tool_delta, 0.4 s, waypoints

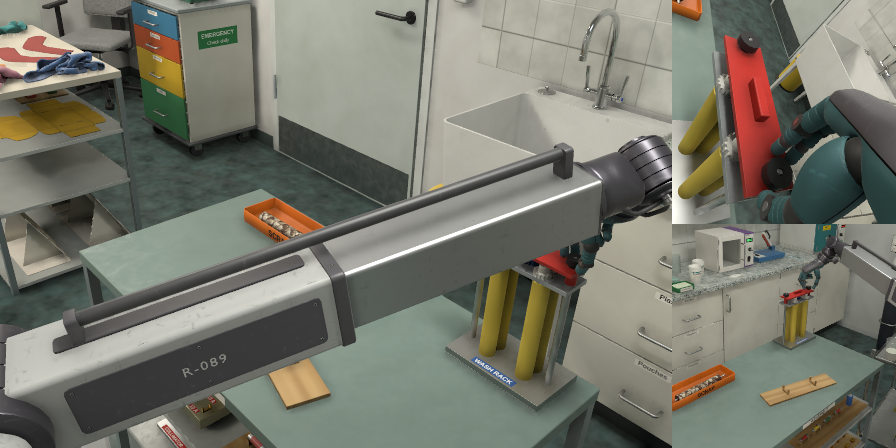R 379 546 879, 1 100 1, -4 -1 100, 33, tips 15 23 122, 24 71 123, 7 72 122, -8 31 78, -19 32 71. Base. Camera 818, 1 49 87, 100 -2 0

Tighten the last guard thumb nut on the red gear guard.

R499501500500500500484t500509500i500490499m500492500r500500500l500500501 B500500500
